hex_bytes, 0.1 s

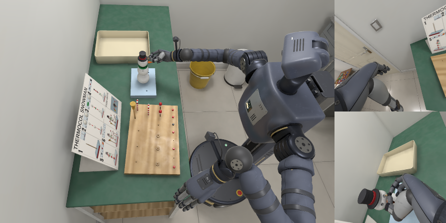R -39 891 934, -89 28 -36, -26 34 90, 1, tips 17 35 106, 19 57 109, 7 44 65, -10 42 57, -22 41 52. L 139 740 170, 0 100 0, 88 0 48, 96, tips 15 12 123, 21 -106 124, 4 -106 125, -13 -107 122, -28 -104 102. Base. Camera 1090, 6 84 54, 100 -7 0

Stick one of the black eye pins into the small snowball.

7F27F3813800800800FFF800800800800800800800800800800800800800800800800800800800800800000800800800800800800800800800800800800800800800800800800
